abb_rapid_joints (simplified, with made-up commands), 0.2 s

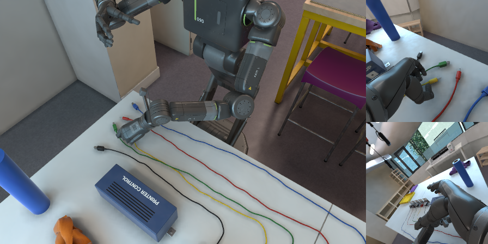R joints 51 42 -23 121 -103 52 -98, 439 -66 427, -4 98 -18, 99 6 9, 96, tips 15 -12 123, 21 106 124, 4 106 125, -13 107 122, -28 104 102. L joints 42 11 -39 78 45 -63 21, 545 -21 23, -16 -39 -91, -93 37 1, 13, tips 17 -27 106, 17 -67 108, 6 -43 75, -10 -40 66, -22 -39 60. Torso joints 392. Base. Camera 914 599 953, -46 -42 -78, -64 76 -3
T_ROB_R: MoveAbsJ [51.4,41.8,-22.5,121.4,-102.9,51.7,-97.6], v10, fine, tool0;
T_ROB_R: g_MoveTo 96.0;
T_ROB_R: Set_thumb [14.9,-12.1,123.1];
T_ROB_R: Set_index [21.1,105.6,124.2];
T_ROB_R: Set_middle [3.9,106.3,125.3];
T_ROB_R: Set_ring [-12.5,106.7,121.6];
T_ROB_R: Set_little [-28.1,104.4,102.2];
T_ROB_L: MoveAbsJ [41.6,10.9,-39.2,77.6,45.1,-63.2,21.2], v10, fine, tool0;
T_ROB_L: g_MoveTo 13.1;
T_ROB_L: Set_thumb [16.9,-27.1,106.5];
T_ROB_L: Set_index [17.4,-67.0,107.5];
T_ROB_L: Set_middle [6.2,-43.3,74.5];
T_ROB_L: Set_ring [-10.1,-40.0,66.4];
T_ROB_L: Set_little [-21.7,-39.0,60.0];
Set_torso [391.6];
Set_base [0.0,0.0,0.0];

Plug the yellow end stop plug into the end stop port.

T_ROB_L: MoveAbsJ [41.0,10.5,-39.5,77.0,44.7,-62.2,20.9], v40, fine, tool0;
T_ROB_L: g_MoveTo 12.8;
T_ROB_L: Set_thumb [16.9,-27.3,106.2];
T_ROB_L: Set_index [17.4,-67.1,107.6];
T_ROB_L: Set_middle [6.1,-43.4,75.1];
T_ROB_L: Set_ring [-10.1,-40.0,66.7];
T_ROB_L: Set_little [-21.5,-39.0,60.1];
Set_base [-0.2,-0.2,0.0];
